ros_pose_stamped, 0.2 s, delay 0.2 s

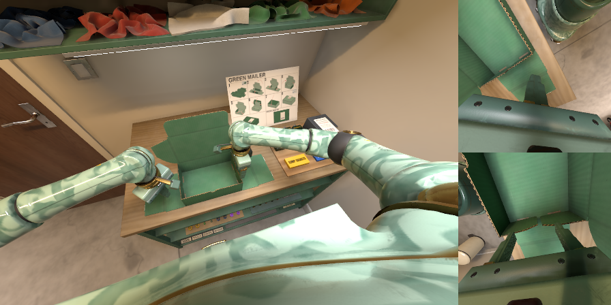R 409 -162 947, 0 0 -100, 100 0 0, 79. L 362 134 984, 2 -5 -100, -69 72 -4, 0. Base. Camera 94 -21 1516, 57 -18 -80, -30 -95 0
right_pose: {position: {x: 0.4092, y: -0.1622, z: 0.9470}, orientation: {x: -0.708, y: -0.706, z: -0.001, w: 0.001}}
right_gripper: {position: 0.0794}
left_pose: {position: {x: 0.3616, y: 0.1338, z: 0.9841}, orientation: {x: 0.373, y: -0.928, z: 0.024, w: 0.000}}
left_gripper: {position: 0.0000}
base: {forward: 0.0000, left: 0.0000, turn_left: 0.000}

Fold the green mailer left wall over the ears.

right_pose: {position: {x: 0.4104, y: -0.1650, z: 0.9380}, orientation: {x: -0.709, y: -0.706, z: 0.004, w: -0.001}}
right_gripper: {position: 0.0800}
left_pose: {position: {x: 0.3887, y: 0.1968, z: 0.9659}, orientation: {x: 0.223, y: -0.974, z: 0.031, w: 0.004}}
base: {forward: 0.0000, left: -0.0001, turn_left: 0.000}
